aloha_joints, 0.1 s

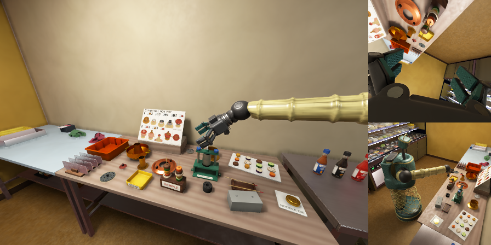R joints 148 50 42 112 -17 -42 116, 685 -123 1185, 17 77 -62, -99 13 -10, 112. Torso joints 560. Base. Camera 143 -9 1452, 94 -8 -32, -8 -100 0
[2.581, 0.875, 0.725, 1.952, -0.296, -0.726, 2.031, 1.00, 0.560, 0.000, 0.000, 0.000]

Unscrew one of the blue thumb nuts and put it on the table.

[2.586, 0.736, 0.681, 1.826, -0.370, -0.860, 2.022, 1.00, 0.560, 0.000, 0.000, 0.000]
